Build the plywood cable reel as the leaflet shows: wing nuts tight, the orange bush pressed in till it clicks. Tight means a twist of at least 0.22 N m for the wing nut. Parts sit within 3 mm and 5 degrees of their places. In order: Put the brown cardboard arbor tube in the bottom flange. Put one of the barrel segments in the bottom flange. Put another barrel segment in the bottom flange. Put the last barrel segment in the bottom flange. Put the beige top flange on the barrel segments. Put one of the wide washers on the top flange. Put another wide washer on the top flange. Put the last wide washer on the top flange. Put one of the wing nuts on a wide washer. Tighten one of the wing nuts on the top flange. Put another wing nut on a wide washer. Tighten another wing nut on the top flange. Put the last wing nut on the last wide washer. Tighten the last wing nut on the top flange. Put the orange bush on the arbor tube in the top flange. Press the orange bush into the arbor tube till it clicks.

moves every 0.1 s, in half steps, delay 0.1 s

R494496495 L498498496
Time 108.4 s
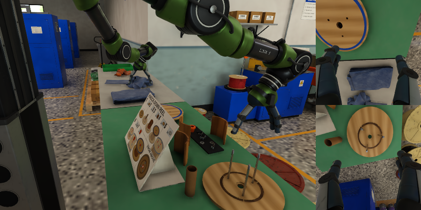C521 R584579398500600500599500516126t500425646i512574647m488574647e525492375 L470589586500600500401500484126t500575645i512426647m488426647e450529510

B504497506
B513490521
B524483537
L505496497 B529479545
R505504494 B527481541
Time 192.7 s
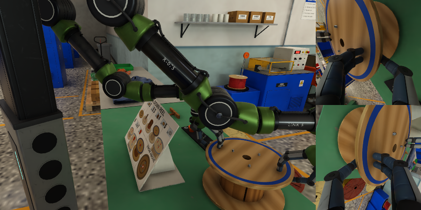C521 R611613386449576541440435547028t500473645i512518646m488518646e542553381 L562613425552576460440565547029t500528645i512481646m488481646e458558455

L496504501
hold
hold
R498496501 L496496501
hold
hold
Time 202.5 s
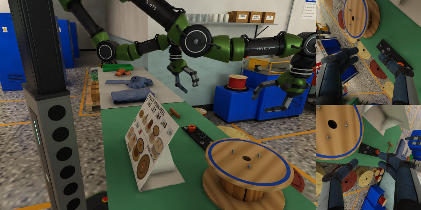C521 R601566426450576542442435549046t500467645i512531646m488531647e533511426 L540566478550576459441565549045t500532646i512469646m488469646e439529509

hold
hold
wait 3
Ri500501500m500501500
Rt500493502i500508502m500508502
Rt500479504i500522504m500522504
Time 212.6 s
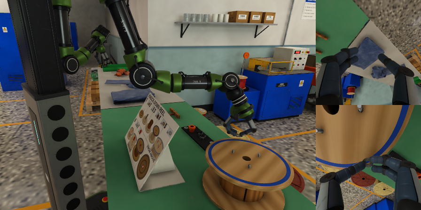C521 R590607434500600500414500552011t500485629i512514631m488513630e487543440 L402560605505597525419489558045t500532646i512469646m488469646e380547511

R558486375
R547498401
R527506437
R513506468
R501504488
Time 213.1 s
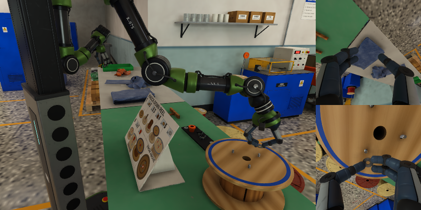C521 R601606413499600500414499552011t500485629i512514631m488513630e500537433 L402560604505597525419489558045t500532646i512469646m488469646e380547511

hold
hold
hold
hold
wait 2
R496496501
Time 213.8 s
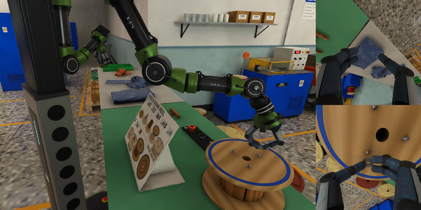C521 R601607412500600500414500552011t500485629i512514631m488513630e501537433 L402560604505597525419489558045t500532646i512469646m488469646e380547511

hold
Rm500497499
R498496501
hold
hold
R492508490
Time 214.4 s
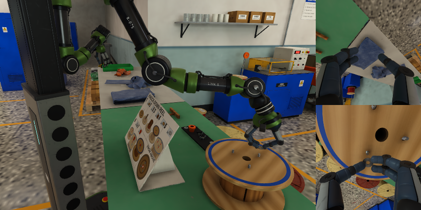C521 R601606413500600500414500552011t500485629i512514631m488513630e501537433 L402560605505597525419489558045t500532646i512469646m488469646e380547511

R487518480501498498500
R484526481
R489528489
R493528494
R497526497
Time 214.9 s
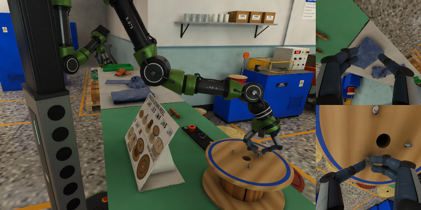C521 R599611410500600500414500551011t500485629i512514631m488513630e500538432 L402560604505597525419489558045t500532646i512469646m488469646e380547511

R498518499
hold
hold
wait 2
Rt500503499i500497499m500499500
Rt500499500i500499500m500499500
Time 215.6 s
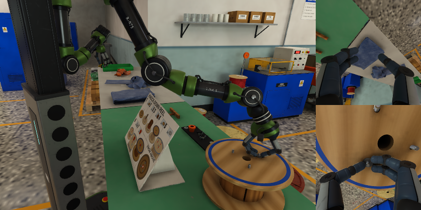C521 R599614410500600500414500551011t500485629i512514631m488513630e501537432 L402560605505597525419489558045t500532646i512469646m488469646e380547511

Rt500498500i500502500m500502500
Rt500497500i500503500m500503500
Rt500495500i500506500m500506500
Rm500505500
hold
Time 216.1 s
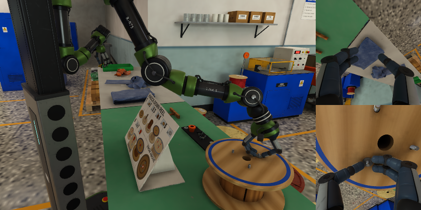C521 R599614410500600500414500551018t500482629i512517631m488517631e501537432 L402560605505597525419489558045t500532646i512469646m488469646e380547511

Rm500502500
R497486503
R494464509
R486450538500494500500
R474452584501486498500
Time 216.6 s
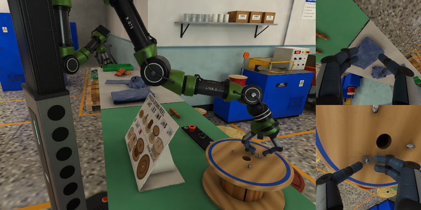C521 R599611411500600500414500551023t500480629i512519631m488519631e500538432 L402560604505597525419489558045t500532646i512469646m488469646e380547511

R460468628501480498500
R452486657501474498500
R449500669501472498500
R448508672500472500500
R449516671501472498500
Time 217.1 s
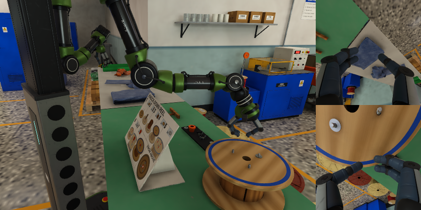C521 R591607438502600500407502537023t500480629i512519631m488519631e489542439 L402560605505597525419489558045t500532646i512469646m488469646e380547511

R449524671501472498500
R448540664501472498500
R451556661501474498500
R456584643501476498500
R462612620501480498500
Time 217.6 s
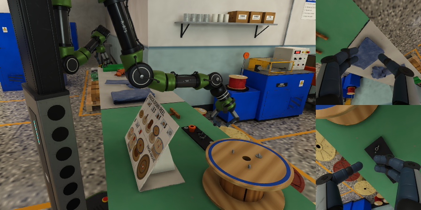C521 R582614472503600499402503519023t500480629i512519631m488519631e482544446 L402560605505597525419489558045t500532646i512469646m488469646e380547511

R473624586500486500500
R482620553
R491594527502496499500
R494560509
R496530501
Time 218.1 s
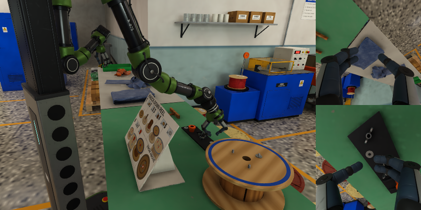C521 R578637486503600499401503511023t500480629i512519631m488519631e489541454 L402560605505597525419489558045t500532646i512469646m488469646e380547511

hold
hold
hold
hold
hold
hold
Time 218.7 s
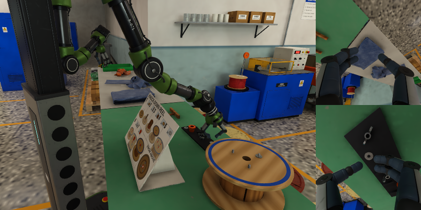C521 R577639486504600500401504511023t500480629i512519631m488519631e491540455 L402560605505597525419489558045t500532646i512469646m488469646e380547511

hold
R499498498
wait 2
R499518498
R497536497499498502500
R497544497
R497542497
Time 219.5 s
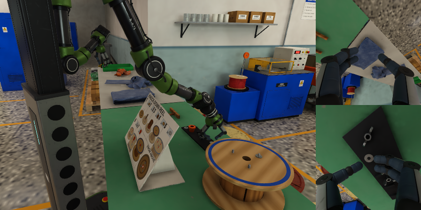C521 R577643486503600500401503511023t500480629i512519631m488519631e493539455 L402560605505597525419489558045t500532646i512469646m488469646e380547511

R496528499
hold
hold
hold
Rt500500501
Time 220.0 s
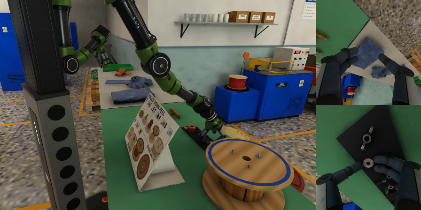C521 R577647486503600500401503510023t500480629i512519631m488519630e499536458 L402560605505597525419489558045t500532646i512469646m488469646e380547511

Ri500501500
Rt500504500i500495500m500495500
Rt500505500
Rm500495500
Rt500505500i500495500m500495500
Rt500505500i500495500m500495500
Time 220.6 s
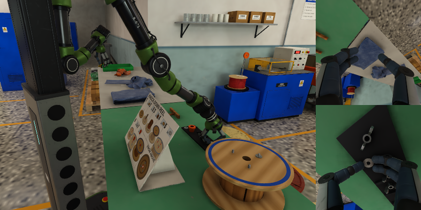C521 R577647486503600500401503510015t500483629i512515631m488515631e499536458 L402560605505597525419489558045t500532646i512469646m488469646e380547511

Ri500495500m500495500
Rt500501499i500499499m500499499
Rt500503498i500498498m500497498
Rt500506496i500496497m500496497
hold
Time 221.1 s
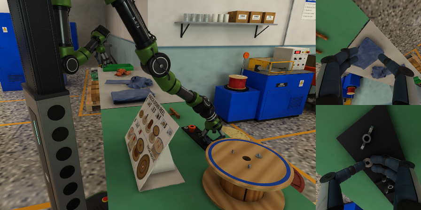C521 R577647486503600500401503510011t500485629i512513631m488513631e499536458 L402560605505597525419489558045t500532646i512469646m488469646e380547511

hold
hold
R499494498
R499482498
R499460498
R499432496
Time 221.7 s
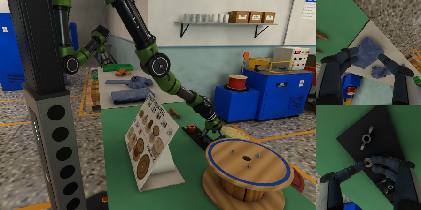C521 R577647486503600499401503510011t500485629i512513631m488513631e498537458 L402560605505597525419489558045t500532646i512469646m488469646e380547511

R499400481500502500500
R497370458500508500500
R497360427502514501500
R496368391501520502500
R497388363501524502500
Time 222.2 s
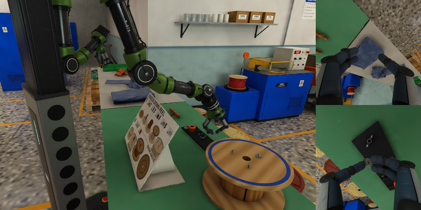C521 R577627480503600500401503514011t500485629i512513631m488513631e484543449 L402560605505597525419489558045t500532646i512469646m488469646e380547511

R499412340501528502500
R500432328499532502500
R501448324499532502500
R500458326499532504500
R499464330499532504500
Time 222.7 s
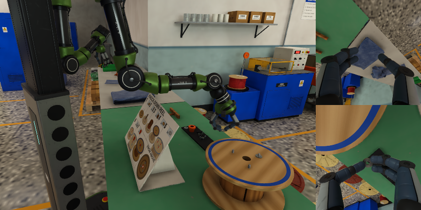C521 R577609450502600501405502532011t500485629i512513631m488513631e475546441 L402560605505597525419489558045t500532646i512469646m488469646e380547511

R499474347499530502500
R499488371499524502500
R498500406498518501500
R498506446
R498508475
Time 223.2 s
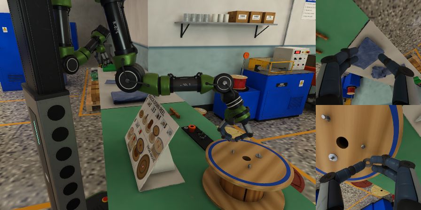C521 R578605420500600501414500550011t500485629i512513631m488513631e476545437 L402560605505597525419489558045t500532646i512469646m488469646e380547511

hold
hold
hold
hold
hold
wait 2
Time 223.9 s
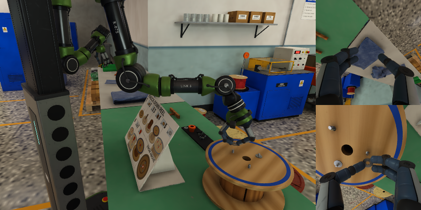C521 R578606418500600500414500551011t500485629i512513631m488513631e477545436 L402560605505597525419489558045t500532646i512469646m488469646e380547511

R496498501
hold
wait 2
R492510490
R489520480
R489528480
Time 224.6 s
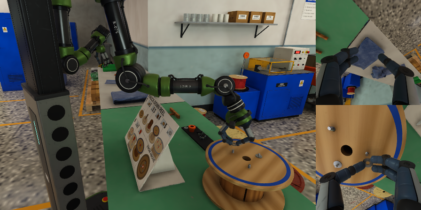C521 R577607418500600500414500551011t500485629i512513631m488513631e476545436 L402560605505597525419489558045t500532646i512469646m488469646e380547511

R493528488
R495528495
R497526497501500498500
R498518499
hold
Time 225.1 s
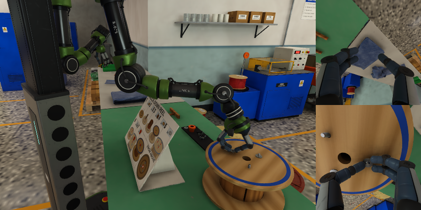C521 R576613415500600500414500551011t500485629i512513631m488513631e476546436 L402560605505597525419489558045t500532646i512469646m488469646e380547511

hold
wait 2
Rt500503499i500498499m500498499
Rt500499500i500499500m500499500
Rt500498500i500502500m500502500
Rt500497500i500503500m500503500
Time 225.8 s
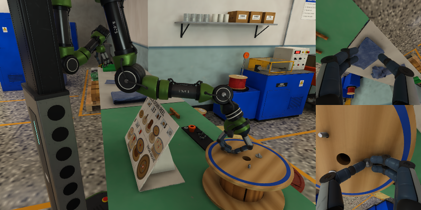C521 R576614416501600500414500551011t500484629i512513631m488513631e476546436 L402560605505597525419489558045t500532646i512469646m488469646e380547511

Rt500495500i500507500m500506500
hold
hold
hold
R497486503
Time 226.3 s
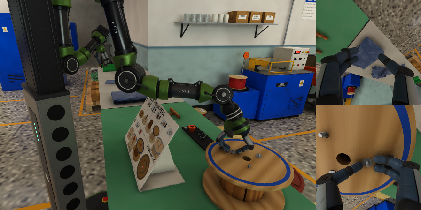C521 R576614416500600500414500551022t500480629i512519631m488519631e476546436 L402560605505597525419489558045t500532646i512469646m488469646e380547511

R496464509500498500500
R487454540500492500500
R475460586500484500500
R464480629500476500500
R457498656501472498500
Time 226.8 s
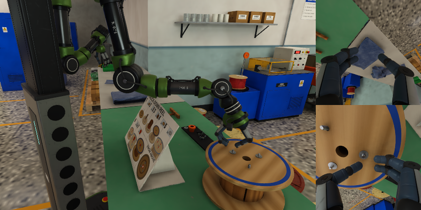C521 R575608421501600500412501548023t500479629i512519631m488519631e473546437 L402560604505597525419489558045t500532646i512469646m488469646e380547511

R454512668501470498500
R453522672502470499500
R450528673502470501500
R452532674502470499500
R452532674502470499500
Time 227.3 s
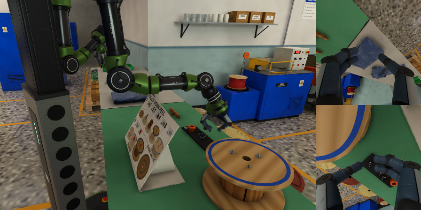C521 R566610454501600500405502530023t500479629i512519631m488519631e465547440 L402560605505597525419489558045t500532646i512469646m488469646e380547511

R452532674501468498500
R452530674501468498500
R452532674502468501500
R452536674502470501500
R453540672502470499500
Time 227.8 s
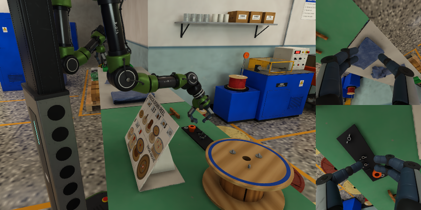C521 R556618493503600499400503506023t500479629i512519631m488519631e469546446 L402560605505597525419489558045t500532646i512469646m488469646e380547511

R456550668502470499500
R458566660502472499500
R465580633502476501500
R474588592502482501500
R484578552
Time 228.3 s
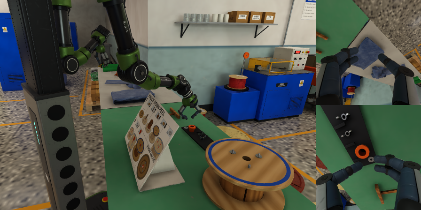C521 R549628522503600500401503489023t500479629i512520631m488519631e476543459 L402560605505597525419489558045t500532646i512469646m488469646e380547511

R492554523
hold
R496510499
hold
hold
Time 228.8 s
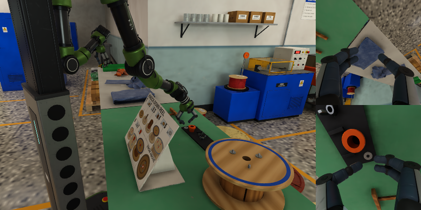C521 R546639529503600501401503484023t500479629i512520631m488519631e481540467 L402560605505597525419489558045t500532646i512469646m488469646e380547511

hold
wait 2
R501498498
R503498497
hold
hold
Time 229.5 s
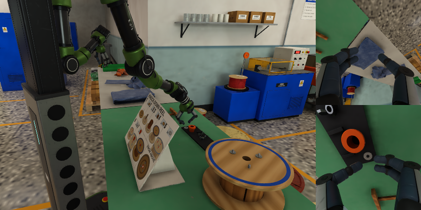C521 R547639529503600501401503484023t500479629i512520631m488519631e482540467 L402560605505597525419489558045t500532646i512469646m488469646e380547511

hold
R501516498
R501534496499500498500
R501544496
R499542498
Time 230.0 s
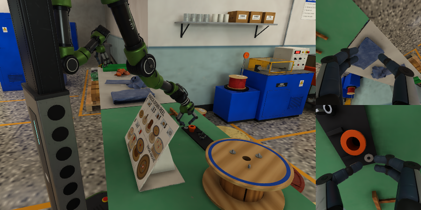C521 R547643529504600500401504484023t500479629i512520631m488519631e483539469 L402560605505597525419489558045t500532646i512469646m488469646e380547511

R499528498
hold
R499504498
hold
hold
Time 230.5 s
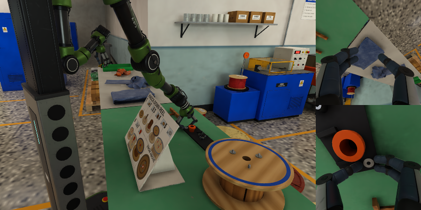C521 R547647529504600500401504484023t500479629i512519631m488519631e487535474 L402560605505597525419489558045t500532646i512469646m488469646e380547511

hold
Rt500505500i500495500m500495500
hold
Rt500505500i500495500m500495500
Rt500505500i500495500m500495500
Rt500505500i500495500m500495500
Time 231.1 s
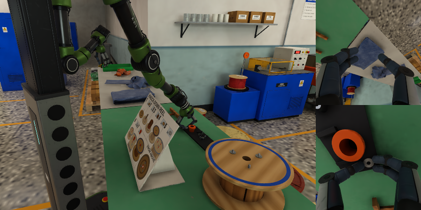C521 R547647529504600500401504484015t500484629i512515631m488515631e487535474 L402560605505597525419489558045t500532646i512469646m488469646e380547511

Rt500505500i500495500m500499500
Rt500501499i500499499m500499499
Rt500503498i500497498m500497498
Rt500505496i500495497m500495497
Rt500506496i500495497
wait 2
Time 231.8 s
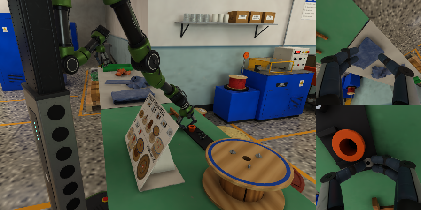C521 R547647529504600500401504484011t500486629i512514631m488514631e487535474 L402560605505597525419489558045t500532646i512469646m488469646e380547511

R499494498
R499482498
R501462498
R501436496
R505408483500502500500
R508380461502506501500
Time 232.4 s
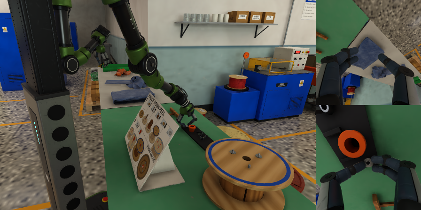C521 R548643529504600500401504484011t500486629i512514631m488514631e484538470 L402560605505597525419489558045t500532646i512469646m488469646e380547511

R516370430501512502500
R526378395501518502500
R533400366499524502500
R541426345499528502500
R544448334499532502500
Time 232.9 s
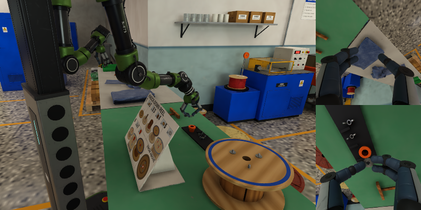C521 R552620514504600501400504493011t500486629i512514631m488514631e473545452 L402560605505597525419489558045t500532646i512469646m488469646e380547511

R547466328499532502500
R546476326499534502500
R547480324499534502500
R547480324499534502500
R547480324499532502500
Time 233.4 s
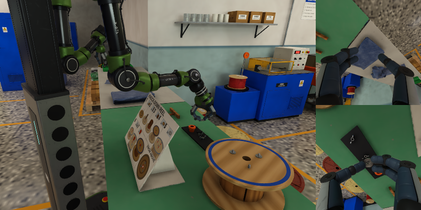C521 R561612481502600501401502515011t500486629i512514631m488514631e467547442 L402560605505597525419489558045t500532646i512469646m488469646e380547511

R548482325498532499500
R548482325498532499500
R548482325498534499500
R549482323498534501500
R547482324498534501500
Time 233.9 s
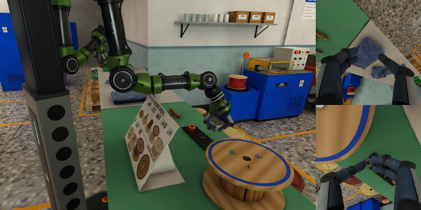C521 R572608443501600501408500539011t500486629i512514631m488514631e470546439 L402560605505597525419489558045t500532646i512469646m488469646e380547511

R546482326498532501500
R544484332498532501500
R543484338498530501500
R538492355498528501500
R532502380498522499500
